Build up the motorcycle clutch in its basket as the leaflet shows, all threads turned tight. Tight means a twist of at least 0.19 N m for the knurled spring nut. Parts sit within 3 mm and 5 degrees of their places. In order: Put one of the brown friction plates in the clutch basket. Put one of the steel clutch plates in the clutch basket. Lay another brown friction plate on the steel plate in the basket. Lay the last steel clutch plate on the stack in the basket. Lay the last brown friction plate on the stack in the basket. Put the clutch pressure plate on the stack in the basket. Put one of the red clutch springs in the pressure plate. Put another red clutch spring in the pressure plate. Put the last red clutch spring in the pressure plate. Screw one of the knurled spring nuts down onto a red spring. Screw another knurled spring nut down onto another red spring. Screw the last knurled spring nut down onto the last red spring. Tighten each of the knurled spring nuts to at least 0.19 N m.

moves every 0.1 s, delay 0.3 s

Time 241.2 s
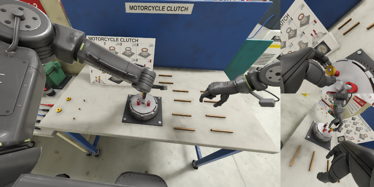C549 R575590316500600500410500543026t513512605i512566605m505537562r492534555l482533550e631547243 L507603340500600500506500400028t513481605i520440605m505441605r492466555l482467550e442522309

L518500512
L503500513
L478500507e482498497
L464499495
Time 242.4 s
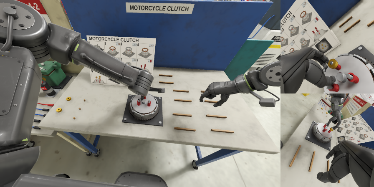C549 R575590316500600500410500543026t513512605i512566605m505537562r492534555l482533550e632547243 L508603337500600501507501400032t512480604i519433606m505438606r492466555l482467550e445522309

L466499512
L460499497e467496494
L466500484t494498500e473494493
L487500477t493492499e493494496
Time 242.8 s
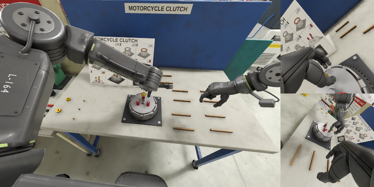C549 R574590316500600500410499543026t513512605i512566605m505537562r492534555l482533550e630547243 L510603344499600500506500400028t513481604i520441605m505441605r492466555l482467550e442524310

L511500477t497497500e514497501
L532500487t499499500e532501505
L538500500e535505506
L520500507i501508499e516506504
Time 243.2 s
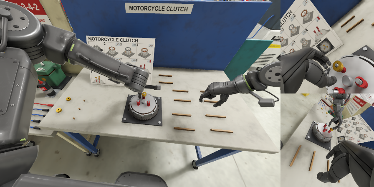C549 R575590316500600500410500543026t513512605i512566605m505537562r492534555l482533550e632547243 L502603339500600500506500400028t513481604i520441605m505441605r492466555l482467550e439521309

L495499508e494503500
L484498506i500501500m500505499
L487499503m500503499
Lm500501500
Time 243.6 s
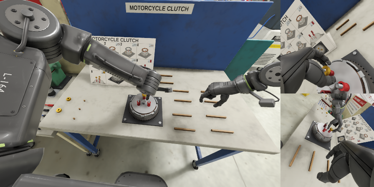C549 R574590316500600500410500543026t513512605i512566605m505537562r492534555l482533550e631547242 L511603339499600500506500400029t512481605i520440605m505438606r492466555l482467550e445522309

Lm500499500
hold
hold
hold
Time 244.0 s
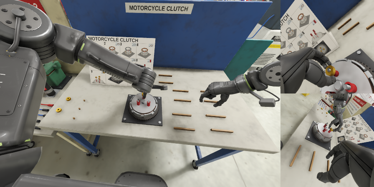C549 R575590316500600500410500543026t513512605i512566605m505537562r492534555l482533550e631547243 L508603340500600500506500400027t512481605i520441605m505441605r492466555l482467550e443522309

L510499506
L517499511
L502500512
L478500507
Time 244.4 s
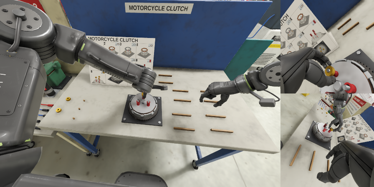C549 R574590316500600500410500543026t513512605i512566605m505537562r492534555l482533550e631547243 L508603340500600500506500400028t512481605i520441605m505440605r492466555l482467550e443522310

L464499495e469495494
L465500483e473493493
L485500477t493492499e492494496
L511500477t498497499e514497501
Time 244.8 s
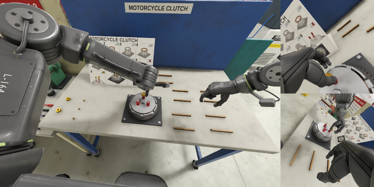C549 R574590316499600500410499543026t513512605i512566605m505537562r492534555l482533550e630547243 L507603344500600500506500400033t521486605i520441605m505440605r492466555l482467550e439523309

L533500488e532501505
L538500500
L520500506t500501500
L496499508i500506499m501506499
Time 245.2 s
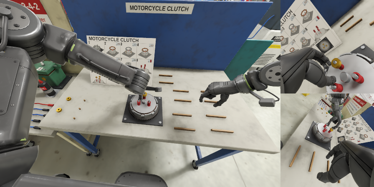C549 R575589316500600500410500543026t513512605i512566605m505537562r492534555l482533550e632547243 L505603337500600501507501400029t513480604i519437606m505440605r492466555l482467550e442521309

L484498507i500501499m501506499
Lm500504499
L494500501i500499500m500501500
Lm500499500
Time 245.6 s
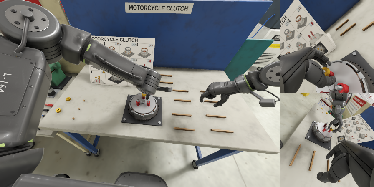C549 R574590316499600500410499543026t513512605i512566605m505537562r492534555l482533550e630547243 L509603340499600500506500400028t512481604i520441605m505439605r492466555l482467550e442523310

hold
hold
hold
Lt500496500i500504500m500505500
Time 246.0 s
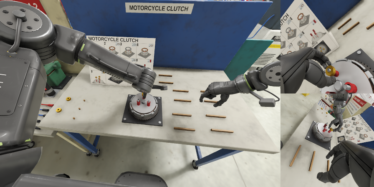C549 R575590316500600500410500543026t513512605i512566605m505537562r492534555l482533550e631547243 L507603340500600500506500400028t512481604i520440605m505441605r492466555l482467550e442523310

L499499499500501500500i500509500
L499499499500503500500t500496500i500504500
L499499499500507500500t500496500i500504500m500505500
L499500499500525500500t500496500i500499500m499500500e481500497
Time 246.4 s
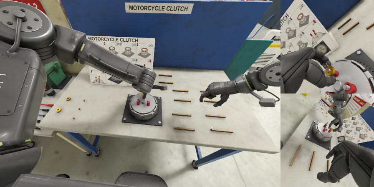C549 R575590316500600500410500543026t513512605i512566605m505537562r492534555l482533550e631547243 L507603340500600500506500400025t512480604i520442605m506443605r492466555l482467550e442523310

L499500499500545500500t501496499i500503499m500502499
L499500498499559500500t501485495i499509497m500507496r500500498l500500499
L497500498499562500500t502475490i498514495m500513494l500500498e461509493
L498500499499558499500t501474489i498515495m499514494r500500497
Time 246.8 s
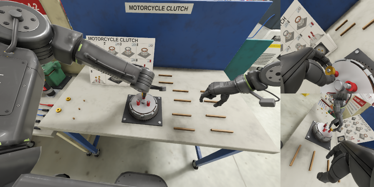C549 R574590316500600500410500543026t513512605i512566605m505537562r492534555l482533550e631547243 L507603340499600500487500401020t513477605i520445605m505445605r492466555l482467550e436523309

L499499499500551498500i498516495l501500498e483508497
L500498499501543498500t498477490r500500498l501500498e483522502
L500499499501528498500t496477490i497516494r500500498
Lt495476490r500500498l500500498
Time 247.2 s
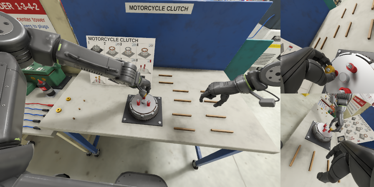C549 R575590316500600500410500543026t513512605i512566605m505537562r492534555l482533550e631547242 L507603340498600499423498436015t517473603i520446605m504447604r492466553l482467548e425525306

hold
Lt493478491i497514495r499500498l500500498
hold
R499499499 Lt492478491i497513495m502510496r500499498l500499499
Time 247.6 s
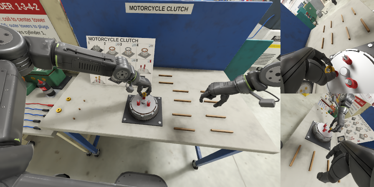C549 R575590316500600500410500543026t513512605i512566605m505537562r492534555l482533550e631547243 L508604340500600500407500463013t518473604i521447605m503448604r492466551l483467546e422531307

Lt491479491l500499499
L500499498
Lt491479491i498512496r500499499l500499499
Lm500511495
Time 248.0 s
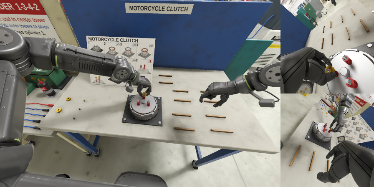C549 R575590316500600500410500543026t513512605i512566605m505537562r492534555l482533550e631547243 L508603340500600500407500463014t517474604i520447605m504447605r492466549l482466544e422531307

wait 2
Lt494485495i500508498m500508497
Lt498496499i500502499m500502499
Lt500501500i500499500m500499500
Lt500501500i499498500m500499500
Lt499502500i499498500m500498500
L499499499t499502500i499498500m500498500
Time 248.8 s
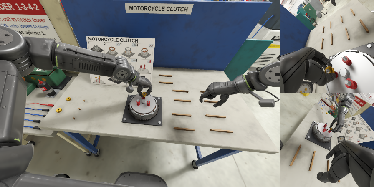C549 R575590316500600500410500543026t513512605i512566605m505537562r492534555l482533550e631547243 L508603340500600500407500463016t516475604i520447605m505446605r492465548l482465543e422531307

Lt498506500i500494500m500494500r500500501l500500501
Lt497509500i500490500m500492500r500502503l500501503
Lt497507500i501492500r500501505
Li501496500l500501504
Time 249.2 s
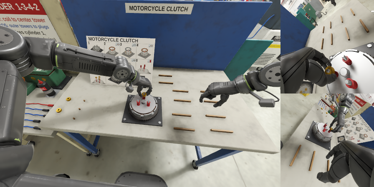C549 R575590316500600500410500543026t513512605i512566605m505537562r492534555l482533550e631547243 L508603340500600500407500463023t516479604i519444605m505442605r492465548l482465543e422531307

Lr500500502l500501503
Lr500500502l500501503
hold
Lr500500502
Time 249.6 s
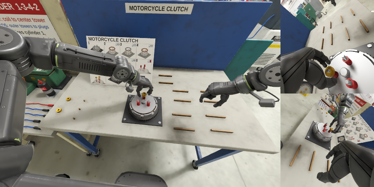C549 R575590316500600500410500543026t513512605i512566605m505537562r492534555l482533550e631547243 L508603340500600500407500463037t513485604i520436605m505436605r492466552l482467547e422531307

L498496499l501500501
L495482499500498500500r500500502
L489471498500494500500
L478475496500488500500
L468487495500482500500
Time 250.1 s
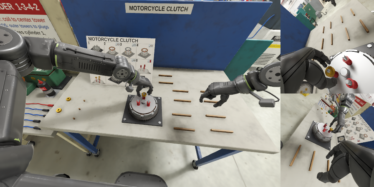C549 R575590316500600500410500543026t513512605i512566605m505537562r492534555l482533550e631547243 L507601340500600500407500463037t513486604i520436605m505436605r492466555l482468550e421530306

L462496495500479500500e472497482
L460499496500477500500e469504481
L458501496500477500500e466514481
L456502495500477500500e465516479
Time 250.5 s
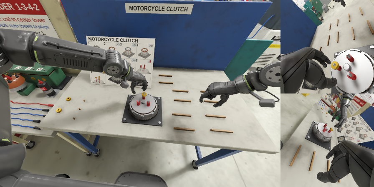C549 R575590316500600500410499543026t513512605i512566605m505537562r492534555l482533550e631547243 L497595339500600500416500445037t513486604i520436605m505436605r492466556l483468550e413525300

L450504495500477500500e464518475
L445506494500477500500e460523469
L439508493500478501500e459528463
L436510493499478501500
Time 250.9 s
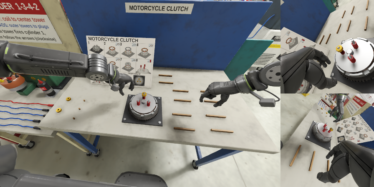C549 R575590316500600500410500543026t513512605i512566605m505537562r492534555l482533550e631547243 L482596338500600500436500423037t513486604i520436605m505436605r492466556l483468550e399530292

L435511493499478501500
L434511493499477501500
L434511493500477501500
L434512493500478501500
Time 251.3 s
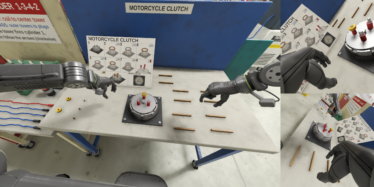C549 R575590316500600500410500543026t513512605i512566605m505537562r492534555l482533550e631547243 L459599336501600500460500408037t513486604i520436605m505436605r492466556l483468550e385540277

L434512493500478501500
L433511493499478501500
L433511493499477501500
L434511493500477501500
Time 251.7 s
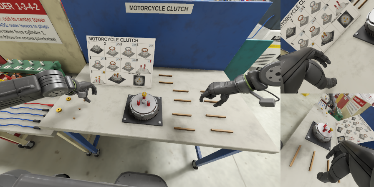C548 R575590317500600500410500543026t513512605i512566605m505537562r492534555l482533550e631547243 L435603334501600500487501401037t513486604i520436605m505436605r492466556l483468550e377551259

L434511493500477501500
L435512493500478501500
L437516493499479501500e501514476
L444521494500481501500e501511481
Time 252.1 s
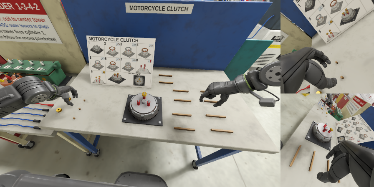C548 R575590317500600500410500543026t513512605i512566605m505537562r492534555l482533550e632547243 L412607331501600500516500401037t513486604i520436605m505436605r492466556l483468550e375559244

L460529495500487501500e501503493
L476532497500492501500e499495499
L490523498e499494503
hold
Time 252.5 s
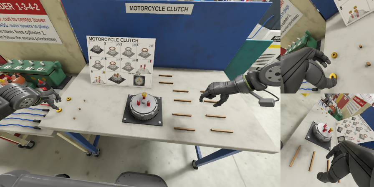C548 R575590317500600500410500543026t513512605i512566605m505537562r492534555l482533550e632547243 L392614329501600500539500408037t513486604i520436605m505436605r492466556l483468550e375563236

L500502499500500500500
hold
hold
L500505500t500497500i500503500m500503500
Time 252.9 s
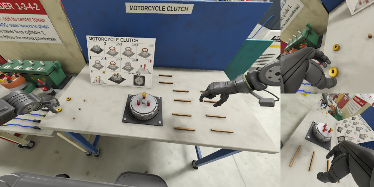C548 R575590317500600500410500543026t513512605i512566605m505537562r492534555l482533550e632547243 L389620329500600500542500409037t513486604i520436605m505436605r492466556l483468550e375561237

L500510501t500491500i500509500m500509500
L500511501t500488500i500512500m500512500
L500508501t500498500i500501500m500501500e499493507
L500504500t500492498i499504499m500504498r500500499l500500499
L500502499t501484496i499507498m500506497r500500497l500500498
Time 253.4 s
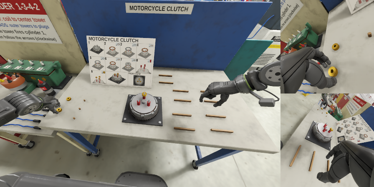C548 R575590317500600500410500543026t513512605i512566605m505537562r492534555l482533550e632547243 L389623329500600500542500409027t513481604i520441605m505441605r492466556l483468550e375560238

Lt502478493i498512497m500511496
Ll501500498
Lt502481493i498512496m500510496r499500498l501500498
L501497499r499500498
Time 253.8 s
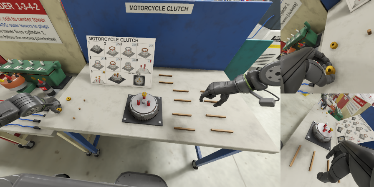C548 R575589317500600500410500543026t513512605i512566605m505537562r492534555l482533550e632547243 L389624330500600500541500409017t513475604i520445605m505445604r492466554l482467549e375559239

L503487499r500500498l500500498
L507475499r500500498l500500498
L522470499500499500500
L539470499r500500498l500499498
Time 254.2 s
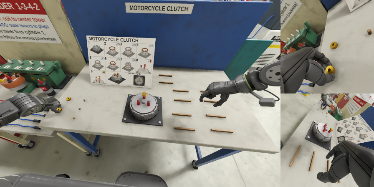C548 R575589317500600500410500543026t513512605i512566605m505537562r492534555l482533550e632547243 L389624330500600500541500409016t513474604i520446605m505446604r492466552l483467547e375559239

L552475499500498500500
L558479499
L560481498500498500500r500499499l500499499
L560482498500498500500
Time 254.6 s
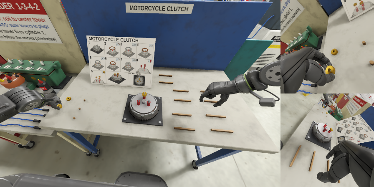C548 R575589317500600500410500543026t513512605i512566605m505537562r492534555l482533550e632547244 L398614330500600500542500409016t513474604i520446605m505446604r492467549l482467544e375557242

L561483498
L560483499499498499500e517467557
L559482498499498499500i499511497r500499499l500499499e529440561
L556481498500497501500e539427560
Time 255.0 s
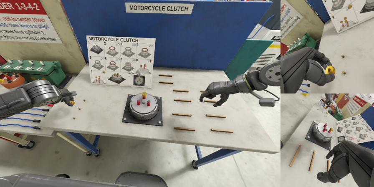C548 R575590317500600500410500543026t513512605i512566605m505537562r492534555l482533550e632547243 L420607330500600500545500411016t513474604i520446605m505446604r492466548l482466543e377553258

L555483497500497501500e550433556
L559485498500497500500e557445552
L561488499e566450546
L562491499500498499500e576450538
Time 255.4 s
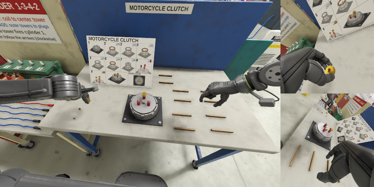C549 R575590317500600500410500543026t513512605i512566605m505537562r492534555l482533550e631547243 L442601329500600500547500412016t513474604i521446605m505445604r492465547l482465542e389531280

L563493498500498499500e583453529
L563494498500498500500e586459520
L563496497500498500500e580473515
L562496498500498499500e576480507
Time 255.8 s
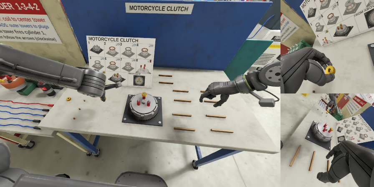C549 R575590316500600500410500543026t513512605i512566605m505537562r492534555l482533550e631547243 L464597329500600500550500413016t513474604i521446605m506445604r492465547l482465542e416513295

L561497498500498499500e568490504
L559496498500498499500e560498504
L557497498500498499500e552506505
L553498498500497499500e546510505
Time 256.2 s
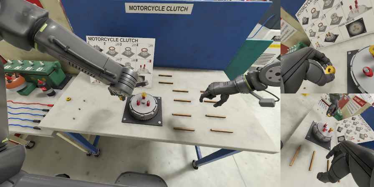C549 R575590316500600500410500543026t513512605i512566605m505537562r492534555l482533550e631547243 L486596329499600500553501415016t513474604i521446605m506445604r492465547l482465542e444504299

L542504498e537513505
L528509498e524517507
L514509499e512514507
L504504499500500499500t503481493i498511496m499510497r499499499
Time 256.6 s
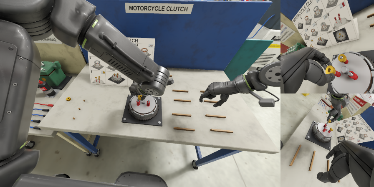C549 R574590316500600500410500543026t513512605i512566605m505537562r492534555l482533550e631547243 L507595329499600500556500417016t513474604i521446605m506445604r492465547l482465542e462507300

L500500500
hold
hold
L498504499
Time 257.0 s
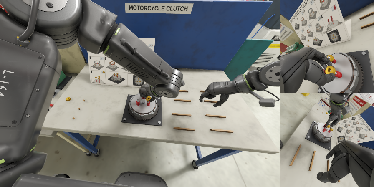C549 R574590316500600500410500543026t513512605i512566605m505537562r492534555l482533550e631547243 L513598328500600500556500417016t513474604i521446605m505446605r492464547l482465542e465510302

L498508498
L498510498
L499510498e501511507
L499506499e499510506
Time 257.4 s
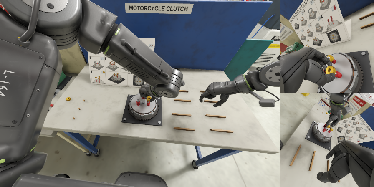C549 R574590316500600500410500543026t513512605i512566605m505537562r492534555l482533550e631547243 L513599329500600500556500417016t514474604i521446605m505446605r491464547l482465542e465511302

hold
hold
hold
L499501500500520500500e492491497
